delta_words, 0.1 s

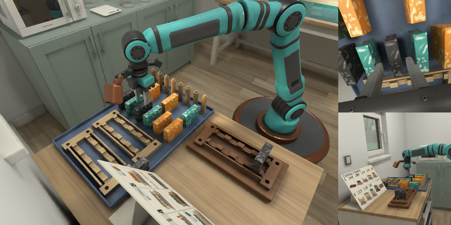R -113 531 623, 0 100 0, 75 0 -66, 42. Camera 1436, -1 70 71, 100 1 0

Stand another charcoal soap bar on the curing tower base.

R down 8 near 1 tipaway 0
